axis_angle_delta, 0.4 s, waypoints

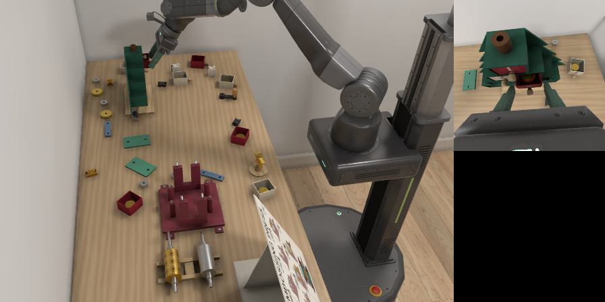R 676 -462 161, 57 0 -82, -1 -100 0, 60. Base. Camera 703 1091 1097, -15 -73 -67, -98 18 2

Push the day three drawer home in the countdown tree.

position: -1.4 -1.2 -0.5; rotation: -0.72 -0.68 0.12 0.5
base: 0.0 0.0 0.0
